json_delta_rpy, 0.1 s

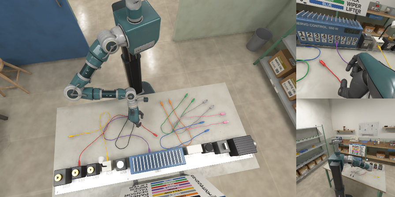R 411 -173 91, 28 30 -91, 74 -67 1, 13, tips 18 27 106, 18 66 108, 7 44 74, -10 40 66, -21 39 59. Base. Camera 666 -272 1142, -33 19 -92, 48 88 1

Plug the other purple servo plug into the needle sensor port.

{"base": {"forward": -11.3, "left": -14.3, "turn_left": 1.5}}
